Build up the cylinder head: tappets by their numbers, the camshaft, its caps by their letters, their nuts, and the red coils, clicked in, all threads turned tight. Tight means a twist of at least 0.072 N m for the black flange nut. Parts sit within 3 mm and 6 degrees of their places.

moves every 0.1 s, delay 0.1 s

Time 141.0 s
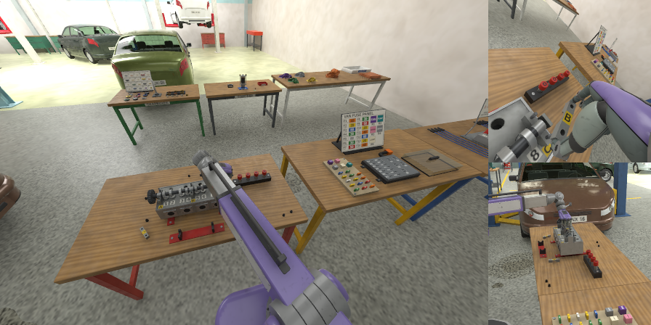C542 R467668408501600500581500559044t515502622i516591622m507532570r492528565l483531557e461617367

R458495494500468501500
R459495494500468501500
R459496494500468501500
R458497494501467501500
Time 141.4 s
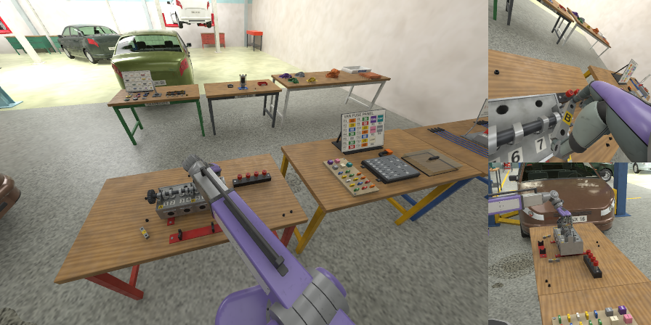C542 R451666406501600500552500585044t515502622i516591622m507532570r492528565l483531557e456616361

R458498495500468501500t502521499i500482501r500500497
R458500494500468501500
R458502494500468501500
R459505494500469501500
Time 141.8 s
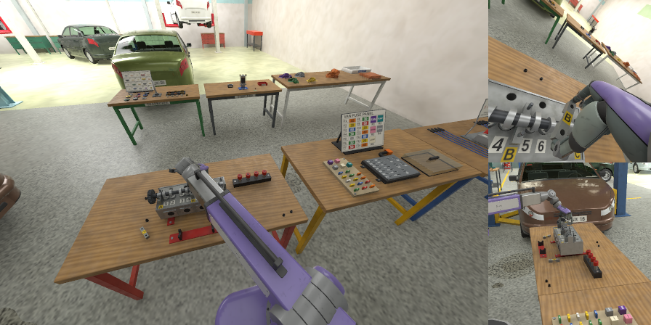C542 R432666403502600500504500600044t516502622i515590622m507532570r492528564l483531556e451616356

R467510496500475502500
R477514497500482502500
R490511499500490502500
hold
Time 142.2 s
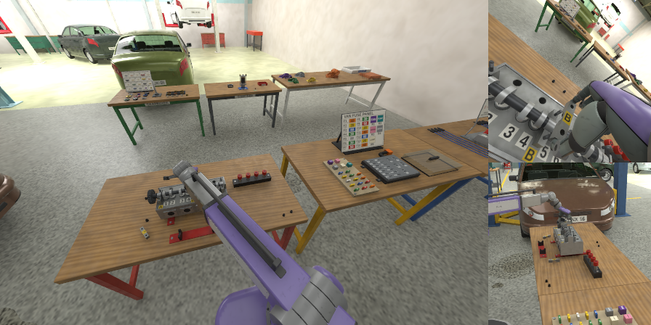C542 R421671402501600501477500597044t516502622i515590622m507532570r492528564l483531556e448620356

R501500500
hold
hold
R501501498500500500500
R501505497500499499500t500520499
